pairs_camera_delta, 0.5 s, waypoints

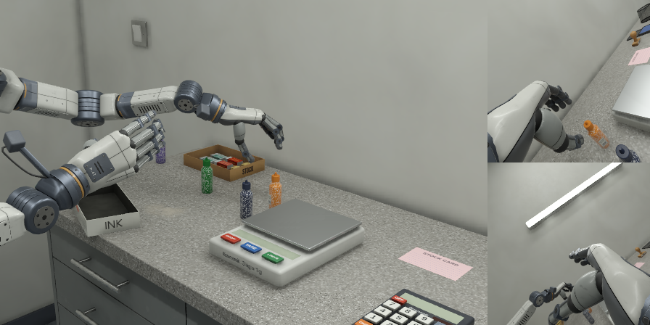R -209 -55 1049, 9 -39 92, 90 -35 -24, 96, tips 15 -12 123, 21 106 124, 4 106 125, -13 107 122, -28 104 102. L 49 -29 1450, 42 85 30, -90 44 2, 58, tips 15 -10 125, 21 -83 125, 4 -84 125, -12 -84 122, -27 -82 111. Camera 595, 1 -95 -32

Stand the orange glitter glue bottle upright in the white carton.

R: position x=+0 y=+0 z=+0 | L: position x=+14 y=+13 z=-2 rotation rx=+2.6 ry=+2.0 rz=+4.6 grip=+1 thumb thumb_x=+0 thumb_y=+0 thumb_z=+0 index index_x=+0 index_y=+0 index_z=+0 middle middle_x=+0 middle_y=+0 middle_z=+0 ring ring_x=+0 ring_y=-1 ring_z=+0 little little_x=+0 little_y=-3 little_z=-1
